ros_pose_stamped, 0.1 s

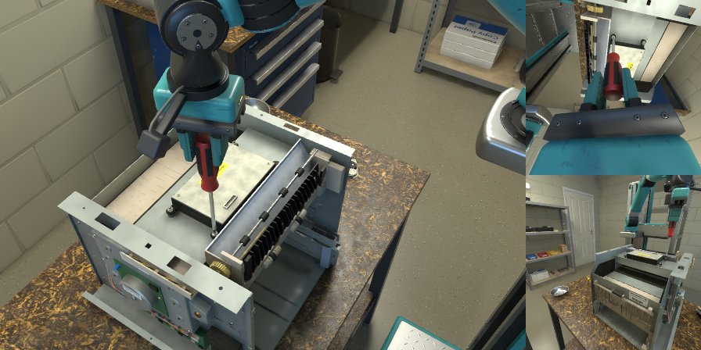R 591 325 500, 0 0 -100, 93 36 0, 27. Camera 278 664 941, 38 -57 -73, -83 -55 0
pose: {position: {x: 0.5911, y: 0.3245, z: 0.4996}, orientation: {x: 0.566, y: 0.824, z: 0.000, w: 0.002}}
gripper: {position: 0.0267}

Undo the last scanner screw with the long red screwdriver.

pose: {position: {x: 0.5891, y: 0.3242, z: 0.4995}, orientation: {x: 0.759, y: 0.651, z: 0.000, w: 0.000}}
gripper: {position: 0.0170}
